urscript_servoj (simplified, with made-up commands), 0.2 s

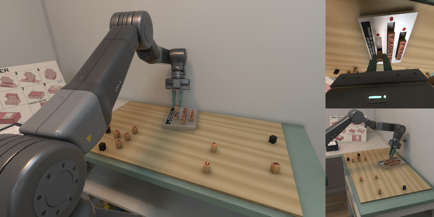R joints 5 72 30 -1 99 -4, 708 -124 84, -37 1 -93, -1 -100 0, 17. Torso joints 497. Camera -87 -232 423, 89 20 -41, 20 -98 -4
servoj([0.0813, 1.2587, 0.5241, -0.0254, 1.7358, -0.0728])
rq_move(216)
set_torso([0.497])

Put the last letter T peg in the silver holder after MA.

servoj([0.0816, 1.2694, 0.5271, -0.0254, 1.7221, -0.0728])
rq_move(255)
